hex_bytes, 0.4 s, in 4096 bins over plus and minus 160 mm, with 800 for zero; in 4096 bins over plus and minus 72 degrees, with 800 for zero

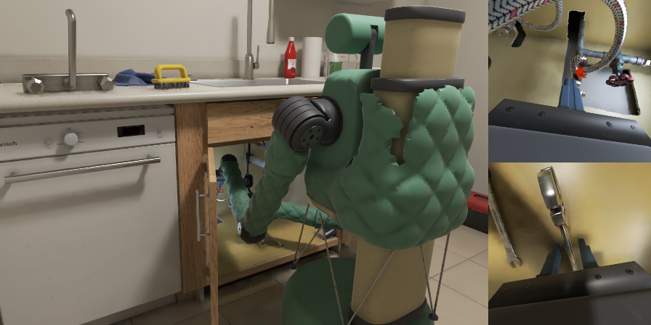R 44 892 1648, 6 100 -5, -74 1 -68, 34. L -129 677 1876, -27 79 55, -91 -3 -41, 0. Base. Camera 906, 0 28 96, 100 -1 0

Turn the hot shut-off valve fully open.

800800800800800800B1E70C7C58BE8047FA815FFF7FF7FF7FF
